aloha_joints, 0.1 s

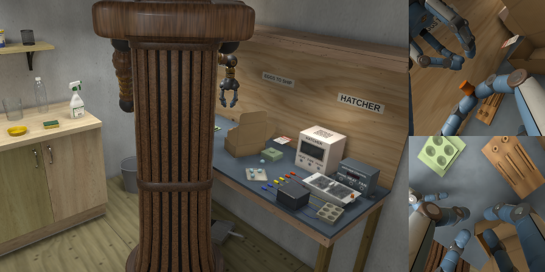R joints -43 81 111 114 -72 -75 67, 571 -341 1089, 0 0 -100, -79 -61 0, 38, tips 0 -29 179, 29 0 179, 0 29 179, -29 0 179. L joints 17 26 -64 62 122 -60 -17, 582 -241 1043, -12 -99 0, -99 12 1, 1, tips 0 10 162, 129 0 171, 0 -11 161, -130 0 171. Torso joints 602. Base. Camera -1605 -21 1858, 91 -7 -42, -6 -100 3
[0.300, 0.453, -1.119, 1.088, 2.138, -1.044, -0.290, 0.01, 0.000, 0.010, 0.162, 0.129, 0.000, 0.171, 0.000, -0.011, 0.161, -0.130, 0.000, 0.171, -0.756, 1.405, 1.937, 1.995, -1.258, -1.315, 1.176, 0.19, 0.000, -0.029, 0.179, 0.029, 0.000, 0.179, 0.000, 0.029, 0.179, -0.029, 0.000, 0.179, 0.602, 0.000, 0.000, 0.000]

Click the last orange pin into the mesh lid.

[0.300, 0.453, -1.120, 1.089, 2.137, -1.043, -0.289, 0.00, 0.000, 0.003, 0.157, 0.125, 0.000, 0.172, 0.000, -0.001, 0.154, -0.129, 0.000, 0.171, -0.813, 1.415, 1.944, 1.998, -1.263, -1.305, 1.230, 0.19, 0.000, -0.029, 0.179, 0.029, 0.000, 0.178, 0.000, 0.029, 0.179, -0.029, 0.000, 0.179, 0.602, 0.000, 0.000, 0.000]
